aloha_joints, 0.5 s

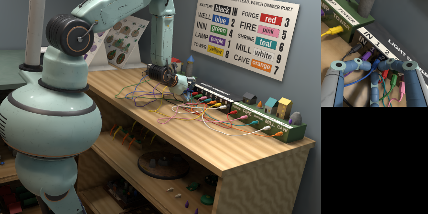R joints -7 51 118 -10 -57 86, 603 117 33, 85 26 -46, 32 -94 7, 17, tips 0 -17 132, 15 8 133, -14 8 132. Torso joints 311. Base. Camera -437 -1158 539, 54 77 -34, 84 -54 11
[-0.124, 0.888, 2.064, -0.177, -0.992, 1.503, 0.12, 0.000, -0.017, 0.132, 0.015, 0.008, 0.133, -0.014, 0.008, 0.132, 0.311, 0.000, 0.000, 0.000]

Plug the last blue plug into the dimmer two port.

[-0.125, 0.879, 2.099, -0.173, -1.019, 1.499, 0.15, 0.000, -0.017, 0.132, 0.016, 0.009, 0.133, -0.018, 0.010, 0.133, 0.311, 0.000, 0.000, 0.000]
